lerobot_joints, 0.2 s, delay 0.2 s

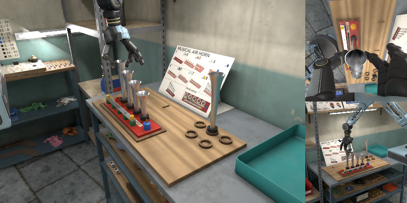R joints -44 38 -15 104 12 37 31, 630 355 251, 6 -1 -100, 99 -12 6, 38, tips 0 -33 175, 30 96 176, 0 28 177, -30 95 176. Torso joints 709. Base. Camera 210 -593 523, 48 77 -42, 84 -54 -4
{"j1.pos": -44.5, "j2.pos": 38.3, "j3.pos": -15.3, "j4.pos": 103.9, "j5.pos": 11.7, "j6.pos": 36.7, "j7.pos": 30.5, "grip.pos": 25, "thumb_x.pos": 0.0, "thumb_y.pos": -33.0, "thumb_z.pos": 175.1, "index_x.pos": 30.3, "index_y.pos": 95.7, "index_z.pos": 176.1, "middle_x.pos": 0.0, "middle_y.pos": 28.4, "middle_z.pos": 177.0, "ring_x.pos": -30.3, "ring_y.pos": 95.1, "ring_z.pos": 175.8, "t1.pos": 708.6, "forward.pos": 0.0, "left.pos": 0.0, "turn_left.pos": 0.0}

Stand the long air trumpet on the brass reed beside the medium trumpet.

{"j1.pos": -54.3, "j2.pos": 42.0, "j3.pos": -28.5, "j4.pos": 101.6, "j5.pos": 22.4, "j6.pos": 42.3, "j7.pos": 68.0, "grip.pos": 16, "thumb_x.pos": 0.0, "thumb_y.pos": -8.7, "thumb_z.pos": 166.6, "index_x.pos": 30.3, "index_y.pos": 95.4, "index_z.pos": 176.3, "middle_x.pos": 0.0, "middle_y.pos": -6.4, "middle_z.pos": 162.5, "ring_x.pos": -30.3, "ring_y.pos": 95.6, "ring_z.pos": 175.7, "t1.pos": 708.7, "forward.pos": 0.0, "left.pos": 0.0, "turn_left.pos": 0.0}
